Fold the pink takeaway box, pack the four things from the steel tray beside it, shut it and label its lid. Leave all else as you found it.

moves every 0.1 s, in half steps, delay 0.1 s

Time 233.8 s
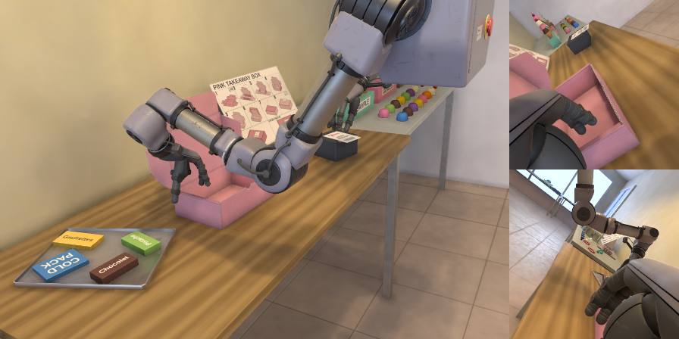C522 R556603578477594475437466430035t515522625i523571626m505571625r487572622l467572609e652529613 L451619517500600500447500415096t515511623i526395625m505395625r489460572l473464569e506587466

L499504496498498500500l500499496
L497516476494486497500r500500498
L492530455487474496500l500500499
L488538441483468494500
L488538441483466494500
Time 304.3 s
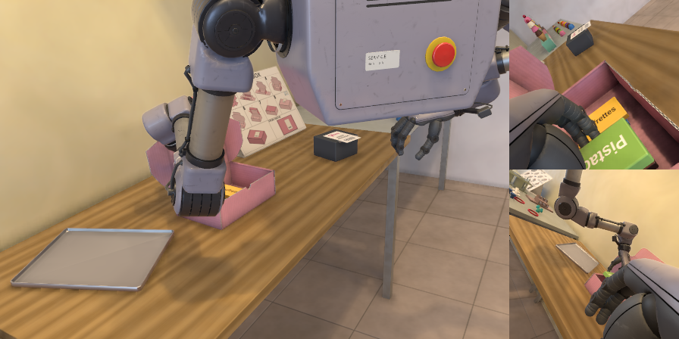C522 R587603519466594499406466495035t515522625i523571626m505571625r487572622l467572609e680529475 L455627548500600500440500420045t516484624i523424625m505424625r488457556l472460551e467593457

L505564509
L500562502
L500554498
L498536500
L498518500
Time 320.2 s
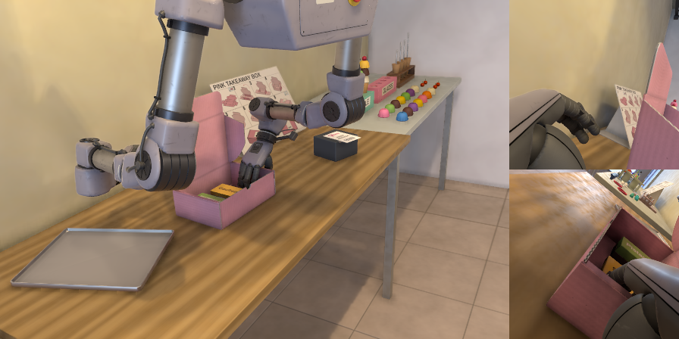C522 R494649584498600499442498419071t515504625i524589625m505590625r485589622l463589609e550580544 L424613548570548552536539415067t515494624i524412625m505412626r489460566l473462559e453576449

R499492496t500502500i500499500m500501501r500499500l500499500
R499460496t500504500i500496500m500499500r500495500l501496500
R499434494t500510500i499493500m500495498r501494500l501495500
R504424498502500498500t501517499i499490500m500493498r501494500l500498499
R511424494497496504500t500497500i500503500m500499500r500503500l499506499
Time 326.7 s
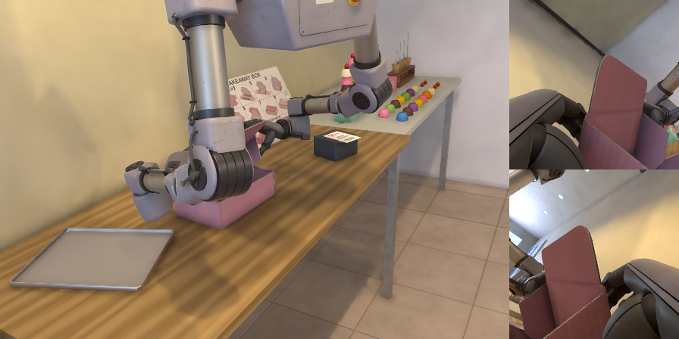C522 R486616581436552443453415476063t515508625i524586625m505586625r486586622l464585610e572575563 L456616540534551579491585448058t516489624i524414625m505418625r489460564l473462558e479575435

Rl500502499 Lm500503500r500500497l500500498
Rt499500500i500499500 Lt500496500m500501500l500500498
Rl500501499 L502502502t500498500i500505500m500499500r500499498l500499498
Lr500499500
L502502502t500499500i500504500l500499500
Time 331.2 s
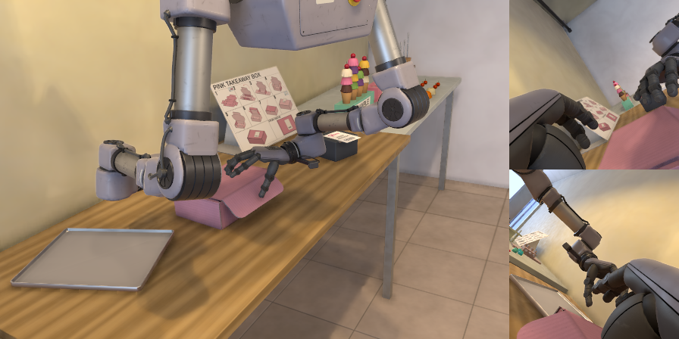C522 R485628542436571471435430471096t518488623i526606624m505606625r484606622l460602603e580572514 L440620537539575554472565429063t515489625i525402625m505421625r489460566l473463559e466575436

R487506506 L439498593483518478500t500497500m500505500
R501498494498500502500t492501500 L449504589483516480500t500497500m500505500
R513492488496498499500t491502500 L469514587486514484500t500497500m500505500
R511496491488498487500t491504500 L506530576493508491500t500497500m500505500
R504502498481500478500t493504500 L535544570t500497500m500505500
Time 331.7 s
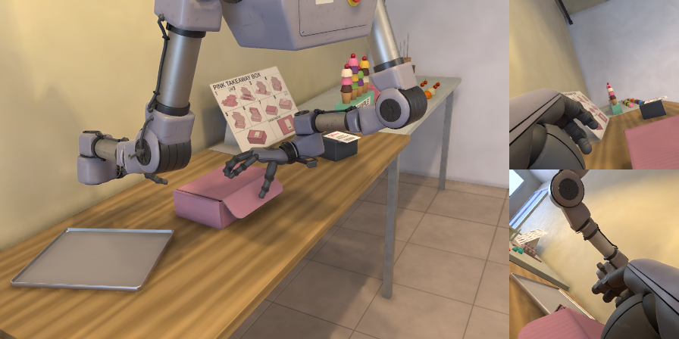C522 R485628541439573469432432473096t516488623i526606624m505606625r484606622l460602603e579573514 L429622558559572538473561425054t515485625i525402625m505428625r489460566l473463559e448576470

R498506500478500473500t496503500 L551554564t500497500m500505500
R498508500476500471500t499502501 L552552560t500497500m500505500
R498510500478500473500 L548542546t500497500m500505500
R502514498481500474500t501500500 L547534534t500497500m500505500
R509518491488498483500t502500500 L539526521t500497500m500505500
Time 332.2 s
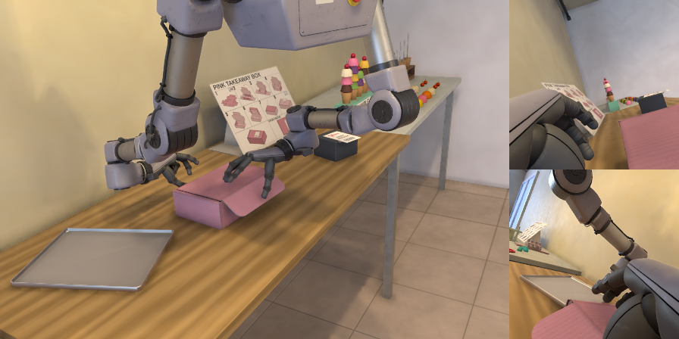C522 R486630541458579455417447485096t512493623i526606624m505606625r484606622l460602603e574573513 L441634574559571537473561425046t515480625i525402625m505436625r489460566l473463559e450572489

R515520488t502500500 L532518512t500497500m500505500
R513514490498500498500t502499500 L519510506t500496500m500505500
R507508495 Lm500505500
R502502498500500500500t501499500 Lt500496500m500505500
Rt500496500 Lt500496500m500505500
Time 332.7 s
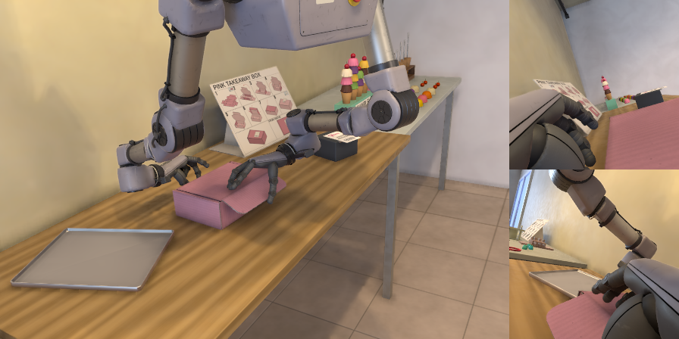C522 R489634538463579451414451487096t515492623i526606624m505606625r484606622l460602603e574574513 L447637576559572537473561425037t515476625i525402625m505444625r489460566l473463559e452571493

Lt500496500m500505500
Rt500496499 Lt500496500
Lt499496500
Lt499496500
R496500502 Lt500496500
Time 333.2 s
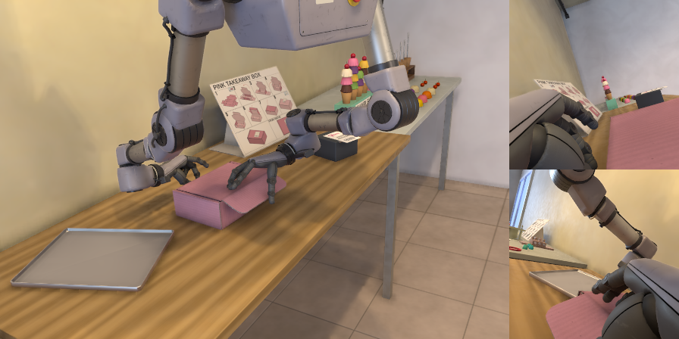C522 R489634538463579451414451486096t515487623i526606624m505606625r484606622l460602603e574574513 L447637576559572537473561425029t515470625i525402625m505450625r489460566l473463559e452572493

R487500508500500498500 L502500498t500496500
R476498515498500498500 L502500498500502500500t500496500
R472486518t499502501 Lt500496500
R472474520t497504501 L498498502t500496500
R474464517507500507500t496505502 Lt501495500
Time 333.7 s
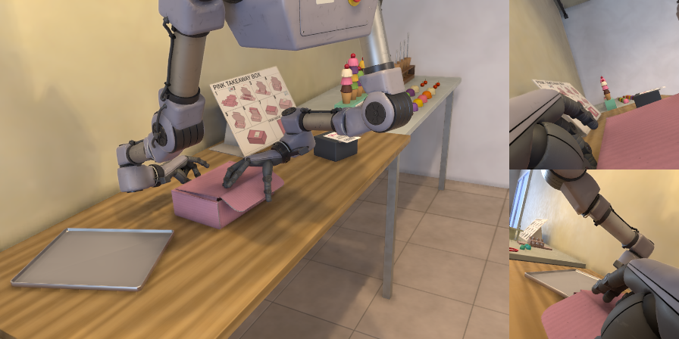C522 R485632541464579450413452487096t518484622i526606624m505606625r484606622l460602603e571575514 L447637576559572537473561425024t514465625i525402625m505450625r489460566l473463559e452572493

R476460517512500515500t495506502 Lt502494500
R478460517515500520500t495507502 Lt503494500
R480464515517500524500t494509502 Lt504493498i500504501m500502499
R483470512520500528500t494510503 Lt506481492i499511501m500508495r500499498l500500498
R487476510522498531500 Lt507469484i499518501m500514491r500500497
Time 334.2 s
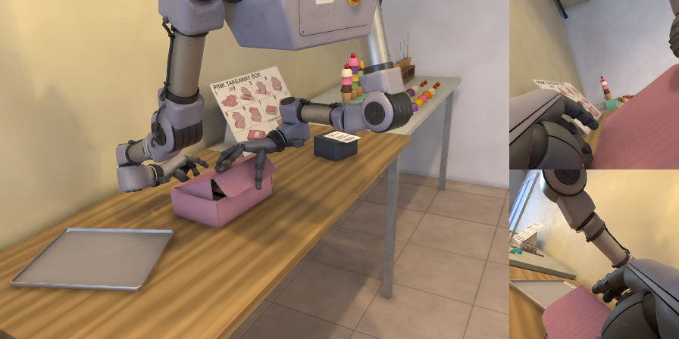C522 R480623545452578459421442482096t516485622i526606624m505607625r484606622l460602603e570575514 L447637576559572537472561425018t511460625i525404626m505450625r489460565l473463559e452571493

R487478510524498533500t495508502 Lt508464479i499520500m500518489r500500497l500500497
R487480508522500531500t496507501i500499500 Lt506474487i499509500m500516492r500500497
R491488505515500520500 Lt503484492i500502500m500514493r500500497l500500498
R496496501t497502500 Lt500500502m500506499l500500498
Rt498501500 Lt498508507i500497499m500498503r500499498
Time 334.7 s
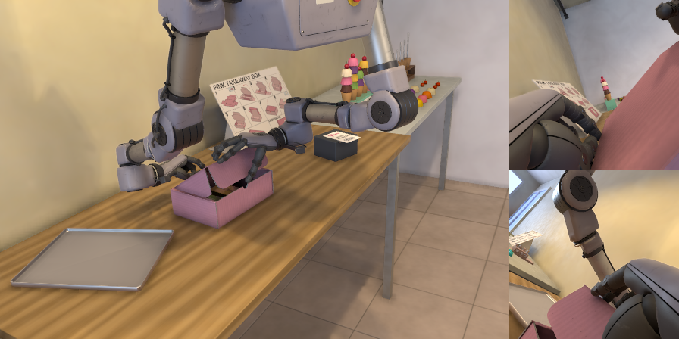C522 R477619547436571471435430471096t514492624i526602625m505606625r484606622l460602603e574574515 L447637576559572537473561425000t518435613i524419627m505462619r489460561l473462556e452571493

Rt498500500 Lt498512508i501495499m500496504r500499499l500499499
Rt498500500 Lt498511506m500496502r500499501l500499500
Rt499499500 Li500498500m500493502r500500502l500499501
Lt498508503m500494501
Rt499499500 Lt498507503i500502500m500496501l500500501
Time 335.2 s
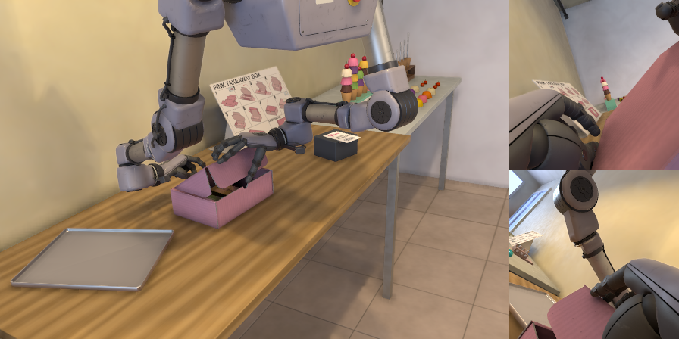C522 R477619546436571471435430471096t514490623i525601626m505606625r484606622l460602603e574574515 L447637576559572537473561425000t518439618i524414626m505458622r488459561l473461555e452571493

Lt498506502m500498500
Rt499500500 Lt499505502i500502500
Lt499504502i500502500m500499500
Rt499500500 Lt498508504i500499500m500497502r500499497l500500498
Rt499500500 Lt498514506i500496500m500494503
Rt499500500 Lr500500498l500499498
Rt499500500 Lr500500501
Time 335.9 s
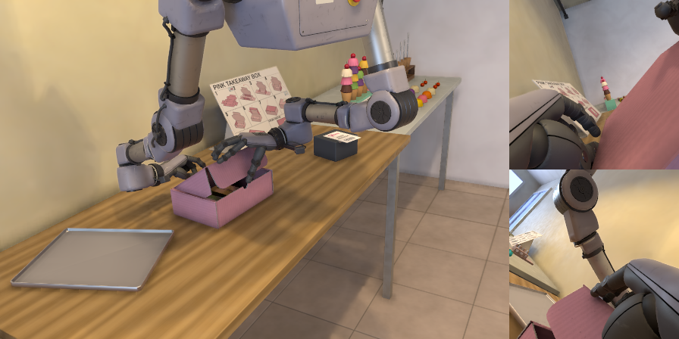C522 R477619547436571471435430471096t515488623i525601626m505606625r484606622l460602603e574574515 L447637576559572537473561425000t518441618i524413626m505455622r488458559l473462554e452571493

Rt499500500 Lt498504502i500503500m500501500r500501502l500500501
Rt499500500 Lt500494497i499508500m500505497r500500501
Li499508500m500506497
Lt500494497i500506500m500505497r500500499l500500499
Lt500497499i500502500m500507498r500499498l500499498
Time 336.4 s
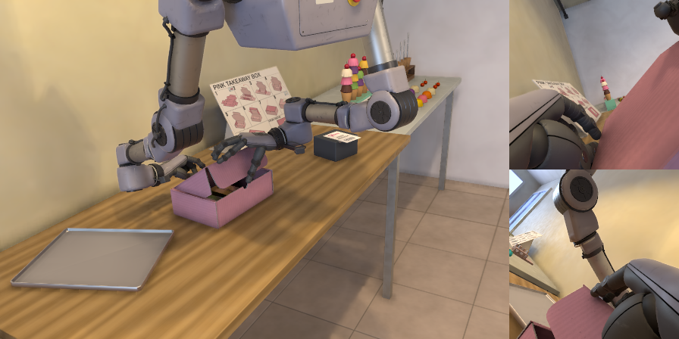C522 R477619547436571471435430471096t515488623i525601626m505606625r484606622l460602603e574574515 L447637576559572537473561425000t517439618i524419626m505456622r488459560l473461554e452572493

R494502503 Lt499502502i500498500m500504500r500500499
R485502510500502502500 Lt498507504i501495500m500501501r500500501l500500501
R483502510500504502500 Lm500500501r500501502l500501502
Ri500504499 Lt499508503i500498500m500496500r500501503l500501503
R492504503i500504499 Lt499506502m500497500
R494504503500502498500 Lt499505501i500502500
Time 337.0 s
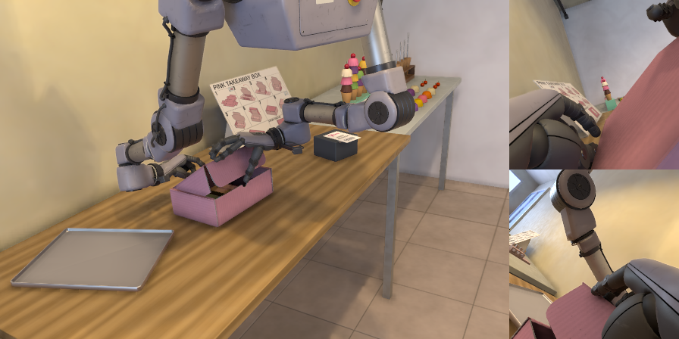C522 R475618548435570472436429472096t515487623i526604625m505606625r484606622l460602603e573575516 L447637576559572537473561425000t517441620i524415626m505457623r488459561l473461555e452571493

Lt499504501m500499500
Li500502500
Lt499502501i500502500m500499500r500500499l500500499
Li500502500m500501500
Lt500501500i500502500
R494504501498502496500 Lt500500499i500503500
R491506505490502485500 Lt500496500m500505499
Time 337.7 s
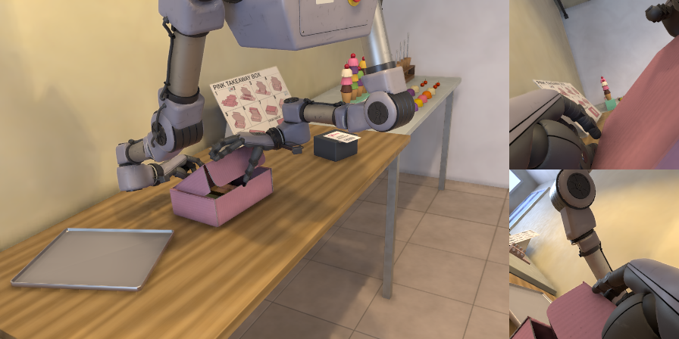C522 R475618548435571472435429472096t515488623i526606624m505606625r484606622l460602603e572575516 L447637576559572537473561425000t517441618i524418626m505456622r489459561l473461555e452571493

R485508508481502474500 Lt499502503i500499500m500502501
R481510511478502469500i500498501 Lt499506504i500496500m500500502
R481514512478504467500i499494502m500498500 Lr500500501l500500501
R482518514477504465500t498499499i499491504m500495501 Lt500508502i500499500m500496500
R485514512480504466500i499488505m500496501 Lt499506501
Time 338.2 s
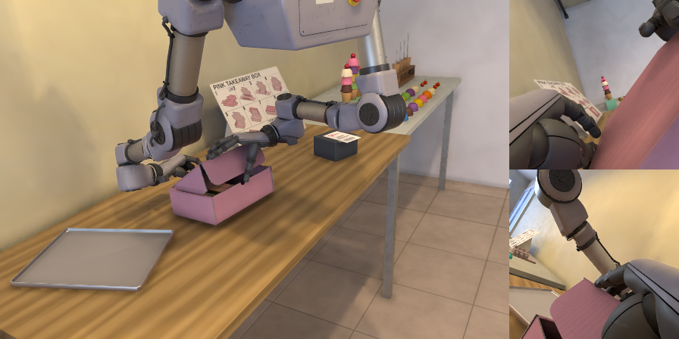C522 R474619549447575461424437481096t517487623i527614621m505609625r484606622l460602603e567576517 L446637576559572537473561425000t517441620i524415626m505457624r489459561l473462555e452571493

R493508509489502477500t495501500i499488505 Lt499505501i500502500m500498499
R497504506496500488500t495501500i499489504
Rt495502501i499489504m500497501 Lt499503501i500502500m500499500
Rt495504501i499488504 Li500502500m500501500r500500499l500500499
Rt495505501i499488504 Lt499502501i500502500
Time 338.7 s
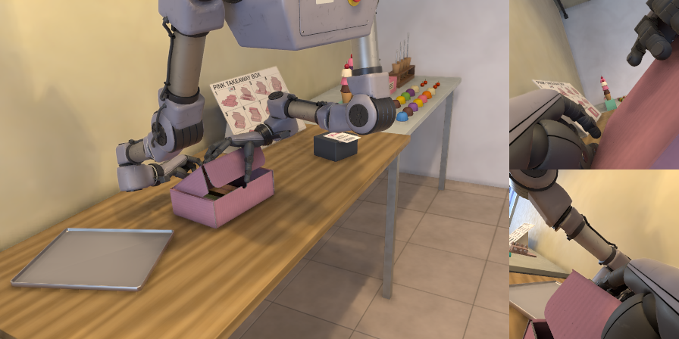C522 R472621550457578454416447489096t516485622i526609623m505607625r484606622l460602603e562577518 L447637576559572537473561425000t517441619i524417626m505456622r489459562l473461556e452571493

Rt496507501i499488504 Lt499507503i500499500m500498501r500500497l500500498
Rt496507501i499487504 Lt498512505i501495500m500495502l500499498
Rt496506501i499487504m500498500 Lr500499498
Rt497506502i499486504 Lt499512505r500499500
Rt497506502 Lr500500501l500501501
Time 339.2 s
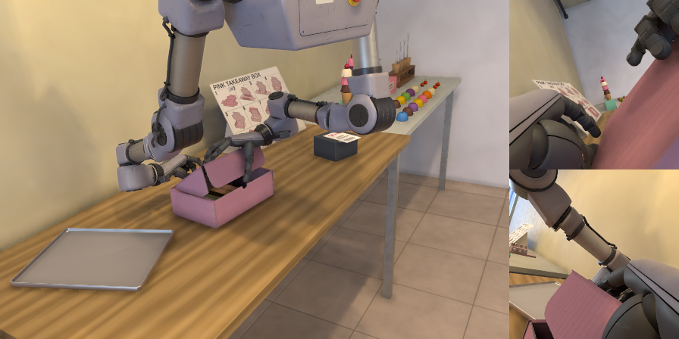C522 R472620550456577454416446489096t515488622i526608623m505606626r484606622l460602603e562577518 L447637576559572537473561425000t517442619i524414626m505455622r488459559l472461554e452571493

Rt497508502 Lt499509504i500501500
Rt497509502i498485504 Lt500495497i499509499m500504497r500500501
Rt497509502i498484505 Lt501491494i499511499m500506496
Rt498509502 Lm500506497r500499499l500499499
Rt498508502i498483505 Lt500499501i500499500m500505500r500499497l500499498
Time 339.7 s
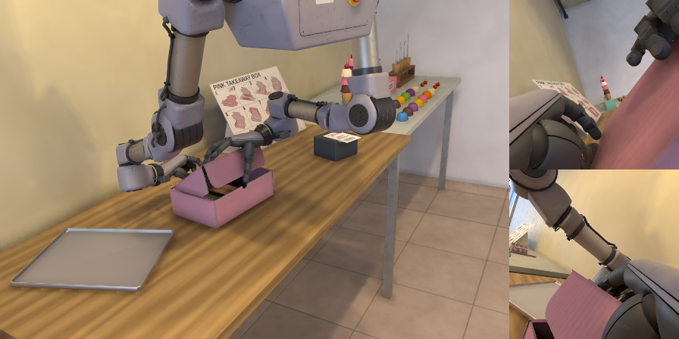C522 R472621550457577454416447489096t514488623i526608623m505606625r484606622l460602603e562577518 L447637576559572537473561425000t517440618i523420625m505456621r488459560l473462554e452571493

Rt498507501 Lt499505504i501495500m500502502r500499498
Ri498483505 Lt499507505i501494501m500500502r500501501l500500501
Rt498506501i498483505 Lt499509503m500496501r500501503l500501502
Rt498504500m500499500 Lt499507501i500499500m500497499r500501503l500501503
Ri498482504 L504502498t499505501i500501500
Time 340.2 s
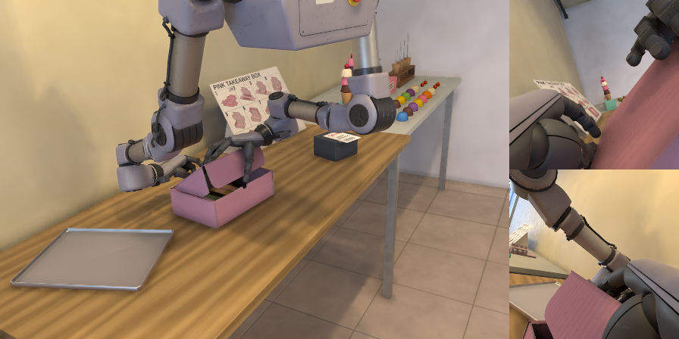C522 R472621550456577454416446489096t514489623i526607624m505605625r484606622l460602603e562577518 L447637576559572537473561425000t517442620i524415626m505456624r488459559l473461554e452571493

Li500502500m500499500
Rt499504501m500501500 Lt499503502i500502500m500500501
Rt499505501 Lt499502501i500502500m500500501
Lt499501500i500502500m500501500l500500499
Ri499487503m500501500 Lt500500499i500502500m500501499
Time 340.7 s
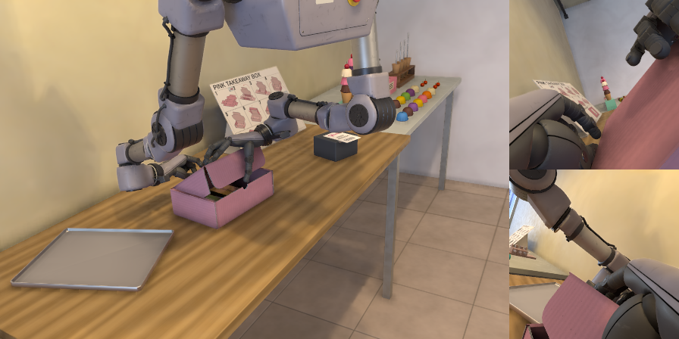C522 R472620550456577453417446489096t515487622i526603625m505606625r484606622l460602603e562577518 L447637576559572537473561425000t517441619i524418626m505456622r488459561l473462556e452571493

Lt500499500i500502500
Ri499488503 Lt500499499i500502500m500502499r500500499
Lt500498499i500503500m500502499
Ri499489503 Lt500498501i500501500m500504500
Lt499503503i500497500m500502501
Ri499489503 Lt499506504i501495500m500500502r500500501
Lt499506502i500497499m500496500r500500502l500500501
Rt498506502i499489503m500499500r500499500 Lt499507501i500499500m500497500
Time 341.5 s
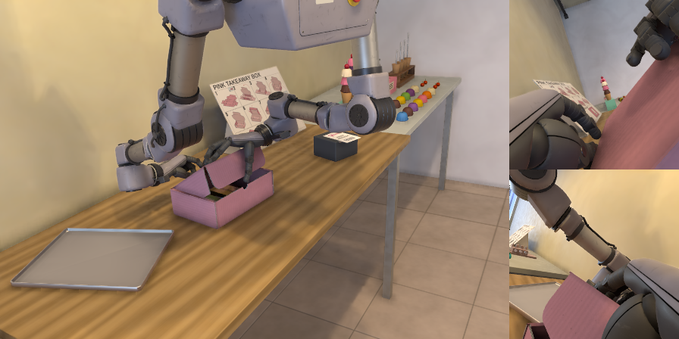C522 R472621550457577453417446489096t515487622i526604625m505606625r484606622l460602603e562577518 L447637576559572537473561425000t517441620i524417626m505457623r488459560l473462555e452571493

Rm500485501r501490501 Lt499505501i500501500
Rm500483501r502483503 Lt499505501i500502500m500499500
Rt498508502m500485501r502483502 Lt499503501m500499500
Rt499510503m500485501r502484501 Li500502500m500499500r500500499
Ri499492502m500483500r501484500 Lt499501500i500502500m500501500
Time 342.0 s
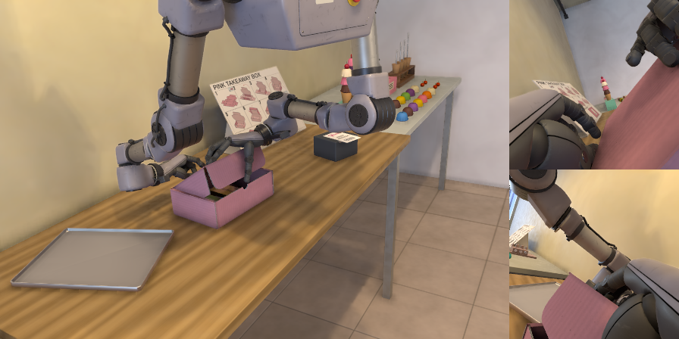C522 R472620550457577453417446489096t515485622i526602625m505599626r485593624l460602603e562577518 L447637576559572537473561425000t517441619i524417625m505456622r489459562l473462556e452571493

Rt498510502i500495501m500483499r501484499 Lt498510504i500497500m500496502r500500497l500500498
Rt497510502i500499500m500484499r501484499 Lt498512504i500495500
Rt497507501i501504499m500484498r501484498 Lm500496502l500499498
Lr500500501
Ri500505499r501485498 Lr500500501l500500501
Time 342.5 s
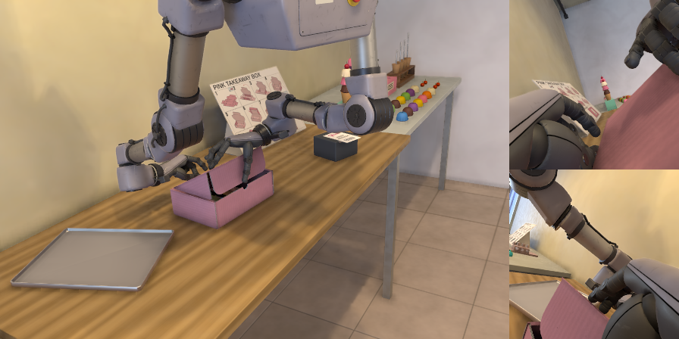C522 R471621550458578454416447488086t514489623i525593628m505587627r486581624l460602603e561577518 L447637576559572537473561425000t517444620i524414626m505455622r488459559l473461554e453572492

Rm500491499r501484497
Rt497504501m500492499
Rt496504500m500494499
Rm500495499 Lt498507503
Rr501488498
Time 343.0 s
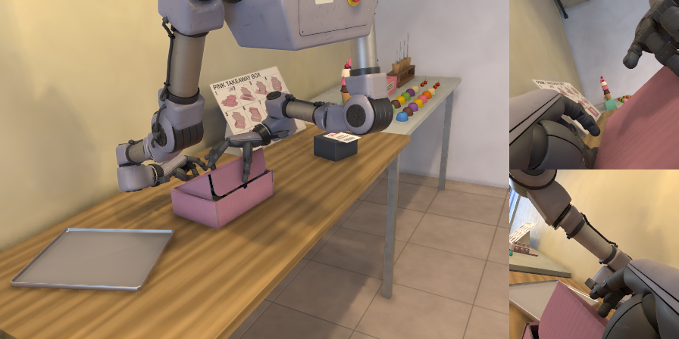C522 R471621550458578454416447488086t514489623i525598627m505582626r487576623l460602603e561577518 L447637575559572537473561425000t517446620i524413626m505455622r488459560l473461555e453572492

hold
hold
hold
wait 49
R506508503
R506514503
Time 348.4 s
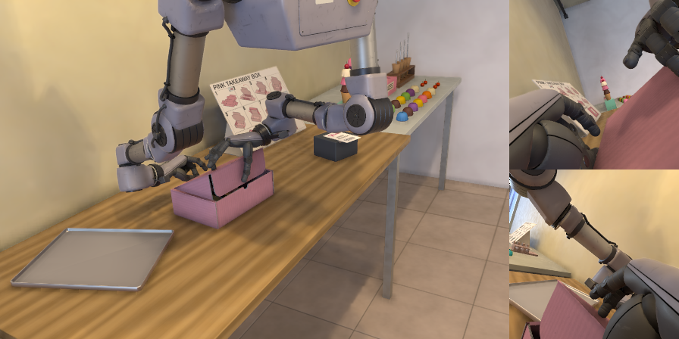C522 R471621550458578454416447488085t513490623i525598627m505581626r487576624l460602603e561577518 L447637575559572537473561425000t517446620i524413626m505455622r488459560l473461555e453572492

R508518501
R508518501m500495499
Rm500493499
Rm500492499
Rm500492499
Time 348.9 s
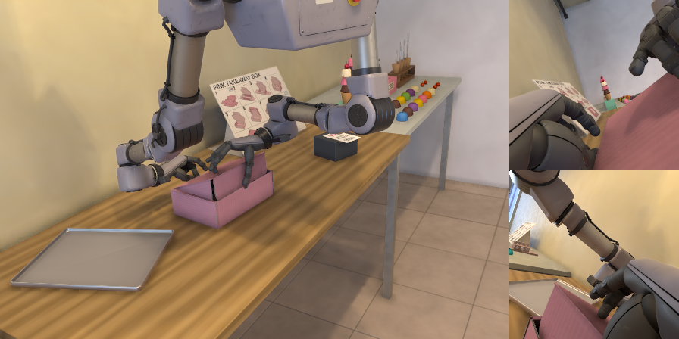C522 R472623549457578454416447488083t513491623i525598627m505579626r487576624l460602603e562577518 L447637575559572537473561425000t517446620i524413626m505455622r488459560l473461555e453572492

hold
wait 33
R514506496
R523506489
R532506482
R532506480r501492498
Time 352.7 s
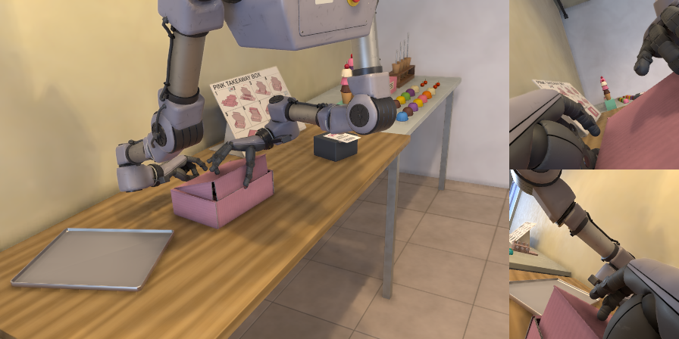C522 R473624549457578454416447488080t512491623i525598627m505575625r487573623l460602603e563577517 L447637575559572537473561425000t517447621i524413626m505455623r488459560l473461555e453572492

R522506485m500496499r501493499 Lt498510504i500501500m500495503r500501506l500501505
Lt498509504i500504500
Rr501494499
Li500505500
Li500505500
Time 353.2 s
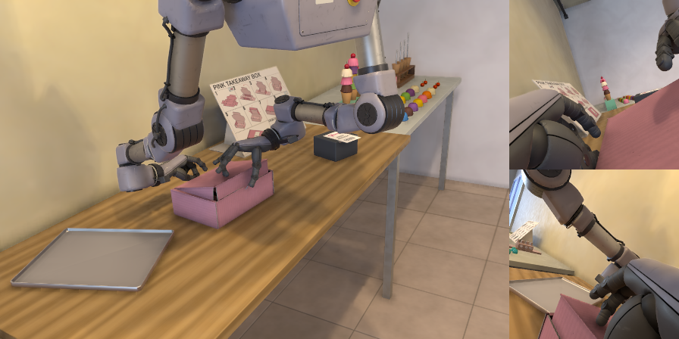C522 R477624546458579455416448488075t511493623i525598627m505569624r487569623l460602603e566576515 L447637576559572537473561425001t517451623i524417626m505453624r489460566l473462560e453572492

Li500505500
Li500505500
R503512496 Li500505500
R505526495 Li500505500
R507536495r500494498 Li499505500
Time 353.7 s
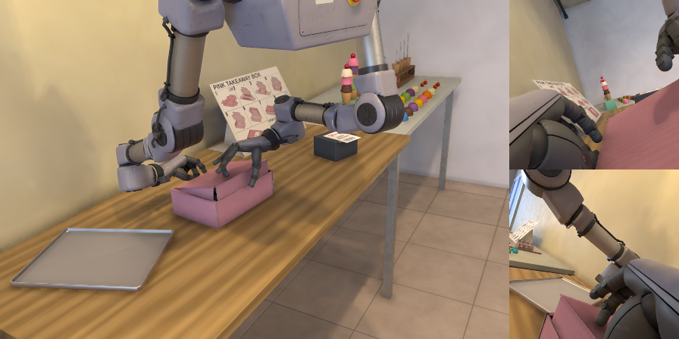C522 R478624546458579454415448488075t511493623i525598627m505569624r487568623l460602603e566576515 L447637576559572537473561425000t517451623i523424626m505453624r489460566l473462560e453572492

R507538495 Li499506500
R505536495r500494498 Li499506500
R504530498r501493498 Li499506499
R504522498 Lt498506501i499506499
R504518499 Li499506499
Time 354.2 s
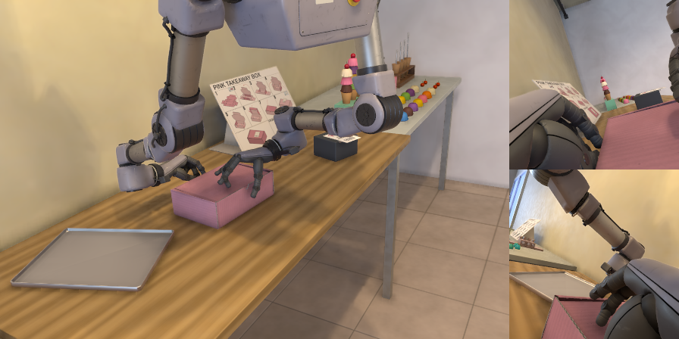C522 R478632545458578454416448488075t511493623i525598627m505568624r488566621l460602603e566576517 L447637576559572537473561425000t517451623i522431626m505453624r489460566l473462560e453572492

Li500505500
Li500505500
Li499506500
Li499507499
Li499508499
R506502497t504508502i500503499m500512502r500502501l501498501 L487488492t498512502i499510499m500490501
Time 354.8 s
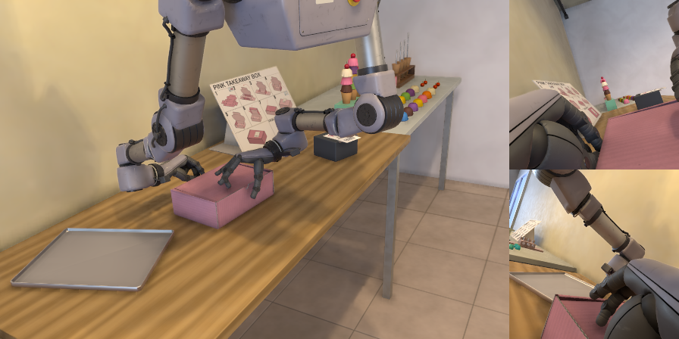C522 R478632545457578455417446487075t511493623i525598627m505568624r487567621l460602603e567576518 L447637576559572537473561425000t517452622i522435626m505453624r489460566l473462560e453572492

R509480495t504512502i500499499l501495503 L461462481500502500500t498516502i499506498m500486501
R513454492t504514501i500495499l502493503 L442442469500504500500t498518502i500500499m500486501
R516432498t502512500i500495499m500503500l501494503 L437434464t499513501i501491500m500488501
R525422505t501509500i500497498l501494503 L446436455500502500500t500508500i501491501
R532418510t500504500i500496499l501494503 L456440443500502500500m500495500
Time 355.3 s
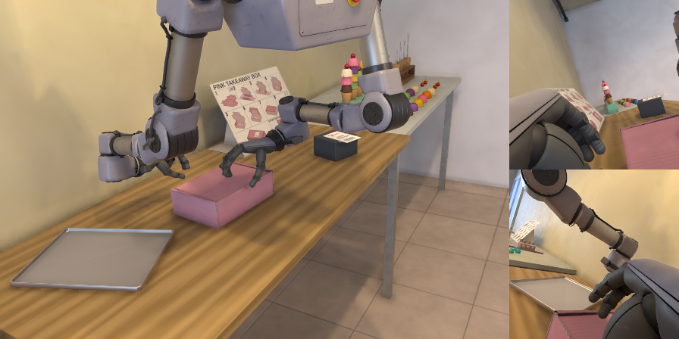C522 R481622545459579454415449488062t515509624i525592626m505580626r487569622l462595607e570575514 L436625569559572536471560426020t515471625i522437625m505436625r489460566l473462560e450573486

R539432523504498499500t500503500i499493500l502492502 L461444434
R551462548512496502500i499490500l502491501 L463444430
R559482567519494504500t500503500i500500499m500499500r499512500l501496500 L474458439506494501500
R562484575523494503500t500514499i500497500m500496499l501496499 L496486456515486504500
R562476575523492503500t499500500i500499500m500500499l500502499 L510506464521478505500
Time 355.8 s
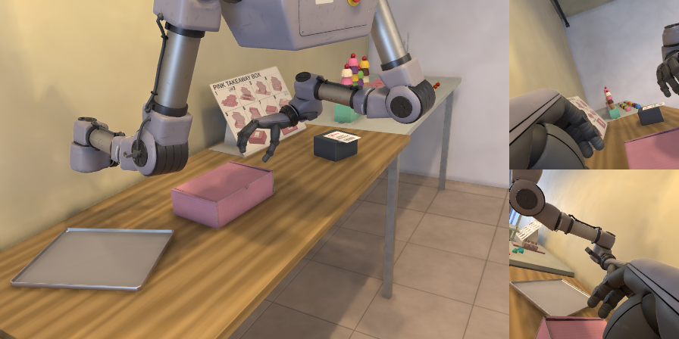C522 R493610556459583461416449480054t515514624i524585625m505580626r487575622l464583610e587572524 L427612554557572539472562427026t515473624i522433626m505433625r489460566l473462560e447576468

R558468571520490501500t500499500i500498500m500501500l500499500 L514510468523474507500
R551458570520488501500t500493501i500497500l500499500 L511504464521472509500
R547450568518488500500t500496500i500497500 L513500462520472512500
R542444563518486498500t500498500 L515498460520472512500
R538434562518484496500 L516494456517470510500
